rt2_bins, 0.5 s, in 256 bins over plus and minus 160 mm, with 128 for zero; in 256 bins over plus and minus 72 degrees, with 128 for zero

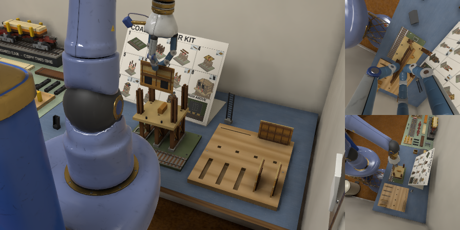R 414 38 289, -7 7 -100, 100 0 -7, 5, tips 0 -15 147, 7 5 146, -5 5 146. Base. Camera -407 -372 733, 76 33 -56, 41 -91 1

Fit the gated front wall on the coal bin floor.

0 128 128 119 127 128 127 255 128 128 128 128 128 128 128 128 128 128 128 128
